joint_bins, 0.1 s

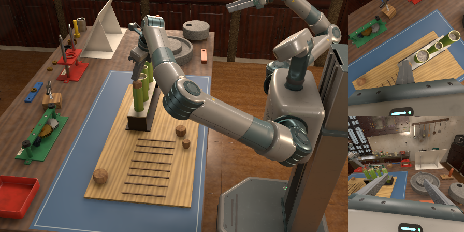R joints 85 131 -37 124 -52 55 13, 311 -539 356, 94 14 -31, 6 -97 -25, 128. L joints 121 15 -89 80 -77 87 44, 670 -15 248, 35 -15 -92, -39 -92 0, 0. Torso joints 439. Base. Camera 335 1169 996, 12 -78 -61, -99 -14 0

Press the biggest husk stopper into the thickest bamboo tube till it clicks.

128 128 128 128 128 128 128 255 128 128 128 128 128 128 128 0 128 128 128 128
